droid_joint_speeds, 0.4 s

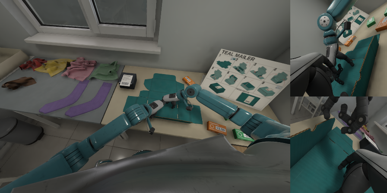R joints 18 46 -34 98 69 -53 -41, 413 -233 17, 1 0 -100, 49 87 1, 49, tips 15 3 125, 15 90 126, 6 44 74. L joints 30 6 -67 102 12 -56 16, 354 -146 89, 14 -21 -97, -52 82 -25, 33, tips 15 -13 109, 15 -80 111, 6 -44 74. Torso joints 352. Base. Head -13 56. Camera 121 -14 616, 55 -12 -82, -22 -98 0

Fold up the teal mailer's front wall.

[0.02, 0.12, 0.07, 0.14, 0.06, -0.08, 0.09, 0.51, 0.001, -0.010, 0.000, 0.001, 0.010, -0.001, 0.000, 0.000, 0.000, 0.19, -0.02, -0.02, -0.09, 0.32, -0.05, -0.16, 0.50, -0.001, 0.026, 0.038, 0.000, -0.028, 0.038, 0.000, 0.000, 0.000, 0.000, 0.000, 0.000, 0.000, 0.00, 0.00]
